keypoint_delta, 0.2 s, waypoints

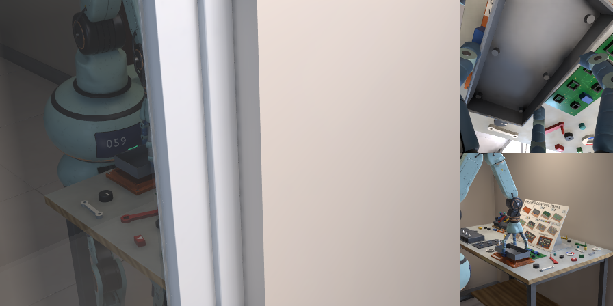R -205 839 1744, 1 100 0, 66 -1 -75, 117, tips 0 -76 146, 51 35 149, -52 35 149. Base. Camera 905, -2 44 90, 100 4 0

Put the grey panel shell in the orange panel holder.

R500503500510500489490500511t500518503i492490501m508490501
